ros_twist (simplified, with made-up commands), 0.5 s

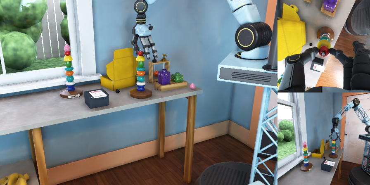R 702 0 285, 4 -6 -100, -94 34 -6, 32, tips 0 -29 176, 30 99 175, 0 27 177, -30 99 175. Camera -100 1554 666, 44 -83 -35, -89 -46 -1

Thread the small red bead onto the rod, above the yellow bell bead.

twist: {linear: {x: -0.012, y: -0.015, z: 0.023}, angular: {x: -0.06, y: 0.01, z: -0.02}}
gripper: {position: 0.050}
thumb: {thumb_x: 0.000, thumb_y: -0.024, thumb_z: 0.000}
index: {index_x: 0.000, index_y: 0.026, index_z: -0.016}
middle: {middle_x: 0.000, middle_y: 0.020, middle_z: 0.001}
ring: {ring_x: 0.000, ring_y: 0.026, ring_z: -0.016}
